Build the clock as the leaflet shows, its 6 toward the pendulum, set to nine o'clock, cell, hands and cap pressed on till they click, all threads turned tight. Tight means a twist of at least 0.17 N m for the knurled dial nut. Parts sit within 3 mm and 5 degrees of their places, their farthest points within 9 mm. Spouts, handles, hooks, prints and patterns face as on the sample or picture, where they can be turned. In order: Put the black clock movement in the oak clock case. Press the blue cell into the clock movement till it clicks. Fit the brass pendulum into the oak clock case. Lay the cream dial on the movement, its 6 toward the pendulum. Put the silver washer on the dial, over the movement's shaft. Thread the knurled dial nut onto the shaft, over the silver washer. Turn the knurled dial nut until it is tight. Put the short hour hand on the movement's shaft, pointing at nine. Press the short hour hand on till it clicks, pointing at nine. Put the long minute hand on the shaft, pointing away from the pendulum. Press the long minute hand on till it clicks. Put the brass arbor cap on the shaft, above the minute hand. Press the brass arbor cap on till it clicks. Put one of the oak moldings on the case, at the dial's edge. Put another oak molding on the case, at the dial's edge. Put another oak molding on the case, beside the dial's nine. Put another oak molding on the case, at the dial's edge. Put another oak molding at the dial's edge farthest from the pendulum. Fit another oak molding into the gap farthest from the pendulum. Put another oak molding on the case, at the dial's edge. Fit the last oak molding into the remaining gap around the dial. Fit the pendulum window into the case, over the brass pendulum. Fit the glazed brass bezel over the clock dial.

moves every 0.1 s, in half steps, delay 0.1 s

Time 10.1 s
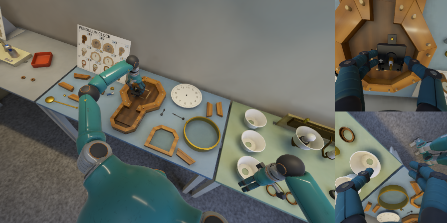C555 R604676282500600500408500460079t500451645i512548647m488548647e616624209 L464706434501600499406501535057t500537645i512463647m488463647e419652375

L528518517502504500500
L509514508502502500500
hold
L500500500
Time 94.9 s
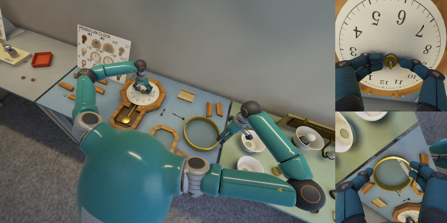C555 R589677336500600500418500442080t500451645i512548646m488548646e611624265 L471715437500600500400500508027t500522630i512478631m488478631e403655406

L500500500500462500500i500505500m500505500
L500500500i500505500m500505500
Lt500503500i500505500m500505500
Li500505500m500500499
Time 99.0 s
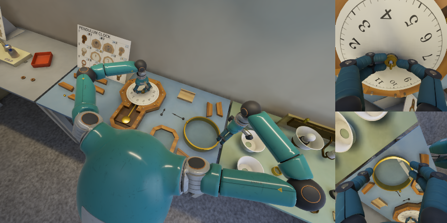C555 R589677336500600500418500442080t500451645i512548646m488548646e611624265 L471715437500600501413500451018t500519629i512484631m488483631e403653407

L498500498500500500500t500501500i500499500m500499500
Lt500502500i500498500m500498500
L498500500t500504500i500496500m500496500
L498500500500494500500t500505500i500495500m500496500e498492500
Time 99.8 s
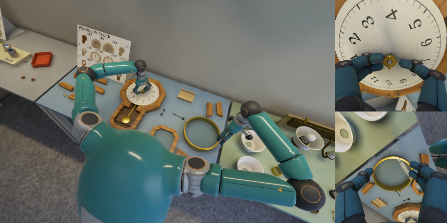C555 R589676336500600500418500442080t500451645i512548646m488548646e611624265 L471715437500600500429500429033t500526629i512476631m488475631e403652407

L500500498500392498500
L502500498500392498500
L502500500500390498500
L502500500500390500500e502496500
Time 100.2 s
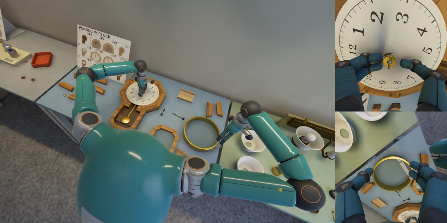C555 R589676336500600500418500442080t500451645i512548646m488548646e611624265 L472715436500600501502500400034t500526629i512475631m488475631e403653406

L500502500500388500500
L502500502500388498500
L502500502500388498500
L500500502500390498500
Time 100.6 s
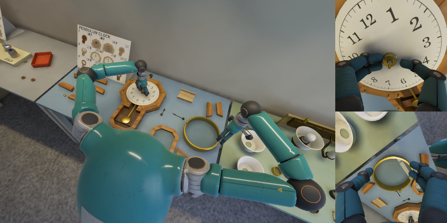C555 R589677336500600500418500442080t500451645i512548646m488548646e611624265 L472715437500600500575500434034t500526629i512475631m488475631e404653407

L500500500500390498500
L500500500500390500500
L500500502500390500500e502496500
L500500502500390498500
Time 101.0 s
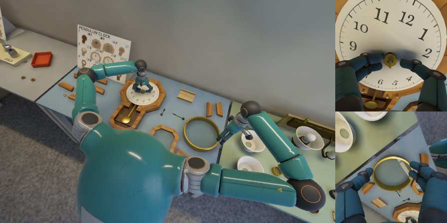C555 R589676336500600500418500442080t500451645i512548646m488548646e611624265 L472715437500600500600500501034t500526629i512475631m488475631e404654407

L500500502500388498500
L498502500500388498500
L498500500500390500500
L498500502500390500500
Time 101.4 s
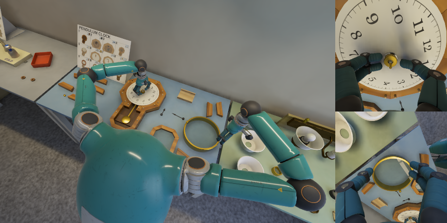C555 R589677336500600500418500442080t500451645i512548646m488548646e611624265 L472715437500600500566499575034t500526629i512475631m488475631e404654407

L500500502500388498500
L500500500500390498500e498496500
L498500500500390498500
L498498500500390498500
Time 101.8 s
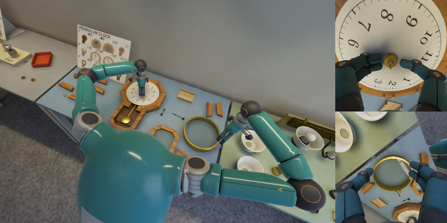C555 R589677336500600500418500442080t500451645i512548646m488548646e611624265 L471715437500600500480500598034t500526629i512475631m488475631e403654406

L498500498500388498500
L500500498500388500500
L498500500500390500500
L498500500500394498500t500494500i500505499m500505499
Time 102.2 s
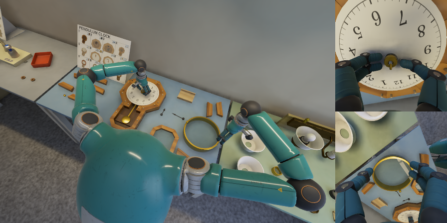C555 R589676336500600500418500442080t500451645i512548646m488548646e611624265 L471715437500600500414500550034t500526629i512475631m488475631e403655406

L500500498500410498500t500493500e498496500
L500500498500432500500i500505500m500505500
L500500500500462500500i500505500m500505500
Li500505500m500505500
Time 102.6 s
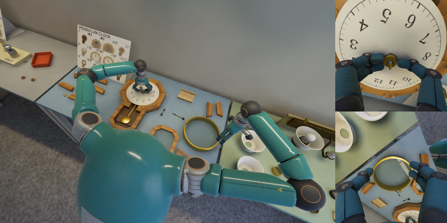C555 R589676336500600500418500442080t500451645i512548646m488548646e611624265 L471715437500600500400500493023t500520629i512480631m488479631e403655406

Lt500499500i500505500m500505500
Lt500503500i500505500m500499500
Lt500501500i500501500m500501500
L500502500500504500500t500498498i500501498m500503498
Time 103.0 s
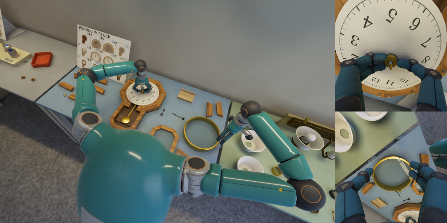C555 R589677336500600500418500442080t500451645i512548646m488548646e611624265 L471715437500600500400500491021t500521629i512484631m488481631e403655406

L500500500500526500500t500494498i500503498m500505498
L498500500500552500500t500497499i500502499m500503499
L500500502500580500500m500503499
L500500502500600502500t500498499i500503498
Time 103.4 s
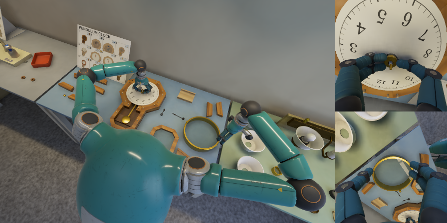C555 R589677336500600500418500442080t500451645i512548646m488548646e611624265 L471715437500600500404500527019t500519629i512484630m488482631e403655406

L500500502500608502500t500497499m500504498
L502500500500610502500i500504498
L502500500500612502500t500496498m500505498
L502500500500612500500i500505498
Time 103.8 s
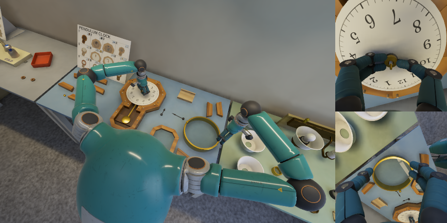C555 R589676336500600500418500442080t500451645i512548646m488548646e611624265 L471715437500600500454500589018t500519629i512484630m488483631e403655406

L502500500500610500500t500494498i500506498m500506498
L502500500500610502500
L504502501500612502500
L504502499500612502500
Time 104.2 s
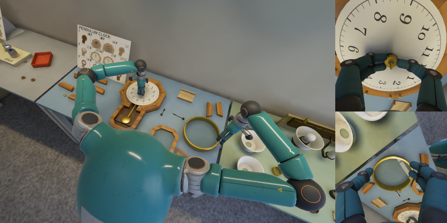C555 R589676336500600500418500442080t500451645i512548646m488548646e611624265 L471715437500600500535500594018t500519629i512484631m488483631e404655406

L502502498500610502500e502492502
L503502496500610502500
L503502496498610500500
L503502496498612500500
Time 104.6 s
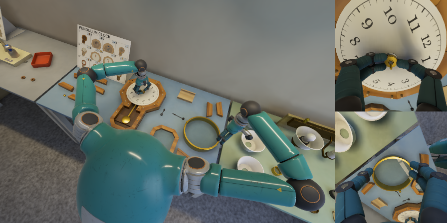C555 R589676336500600500418500442080t500451645i512548646m488548646e611624265 L471715437500600500593500538018t500519629i512484631m488483631e404654407

L503502496500612502500
L501502494500612502500
L501502494500610502500
L499502494500610502500
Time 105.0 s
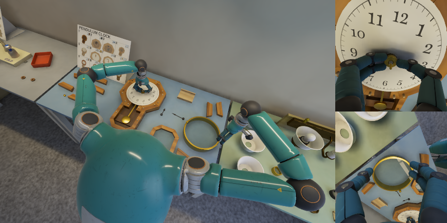C555 R589677336500600500418500442080t500451645i512548646m488548646e611624265 L472715437500600500594500466018t500519629i512484631m488483631e404654407

L499502494500612502500
L497502495500612502500
L497502495498610502500
L497502495498610502500e498492500
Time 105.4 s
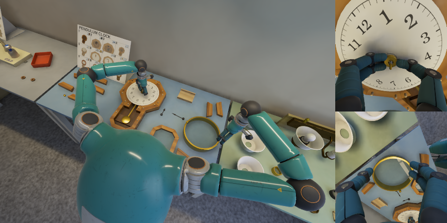C555 R589677336500600500418500442080t500451645i512548646m488548646e611624265 L472715437500600501538501408018t500519629i512484631m488483631e404653407

L496504497500612502500
L494504497500610502500
L494502497500610502500
L494502499500608502500
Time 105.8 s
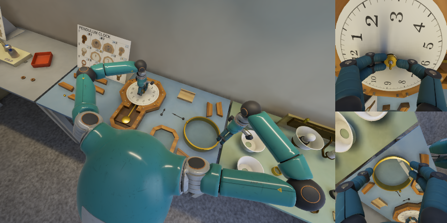C555 R589677336500600500418500442080t500451645i512548646m488548646e611624265 L472715437500600501457501410018t500518629i512484631m488483631e403652407

L496502499500588502500
L496502499500566502500
L496502499500538502500
hold
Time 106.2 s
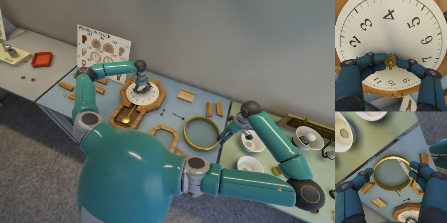C555 R589677336500600500418500442080t500451645i512548646m488548646e611624265 L471715437500600501414501449018t500518629i512484631m488483631e403653407

Lt500495498i500507496m500507496
L498502498
Lt500496498i500505497m500505497
L498500498t500499499i500502499m500502499
Lt500501500i500499500m500499500
Lt500502500i500498500m500498500
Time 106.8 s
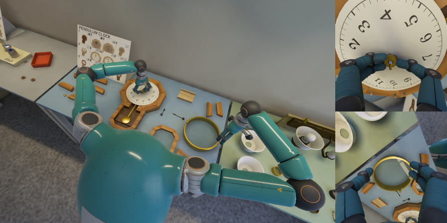C555 R589677336500600500418500442080t500451645i512548646m488548646e611624265 L471715437500600501413500451018t500519629i512484631m488482631e403653407

Lt500504500i500496500m500496500
L498500500t500505500i500495500m500496500
L498502500500496500500t500506500i500493499m500493499
L500502500500474500500m500495499
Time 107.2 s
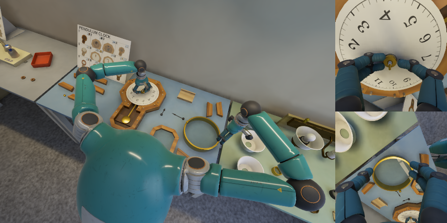C555 R589676336500600500418500442080t500451645i512548646m488548646e611624265 L471715437500600501413500451027t500523629i512479631m488478632e403653406

L500500500500448498500m500497500
L502500500500420498500t500501501
L502500500500402498500m500501500e502496500
L502500500500394498500
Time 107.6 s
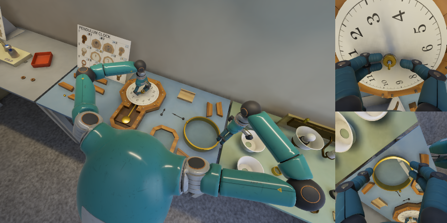C555 R589676336500600500418500442080t500451645i512548646m488548646e611624265 L471716437500600500444500417035t500526629i512475630m488474631e403653406

L500498500500390498500
L500502498498390500500
L502500500500390500500
L502500500500388498500
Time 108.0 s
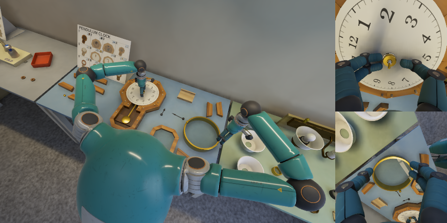C555 R589677336500600500418500442080t500451645i512548646m488548646e611624265 L471715436500600500512500401034t500526630i512475630m488475631e403653406

L502500500500390498500
L500500502500390498500e502496500
L500500502500388500500
L500500502500388500500
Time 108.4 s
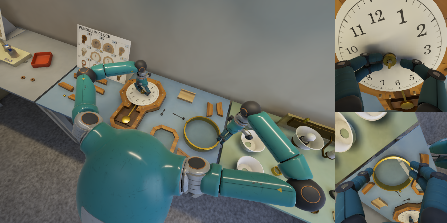C555 R589676336500600500418500442080t500451645i512548646m488548646e611624265 L471716437500600500582500442034t500526630i512475630m488475631e403653407

L502502500500390498500
L500500502500390498500
L500500502500388500500
L500500502500388500500
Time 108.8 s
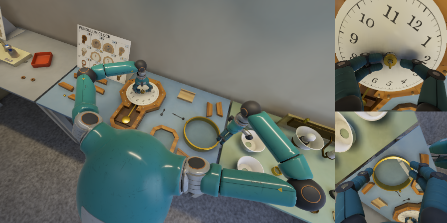C555 R589677336500600500418500442080t500451645i512548646m488548646e611624265 L472715437500600500598500522034t500526630i512475630m488475631e404654406

L500500500500390498500e498496500
L498500500500390498500
L498498500500390500500
L498500500500390500500
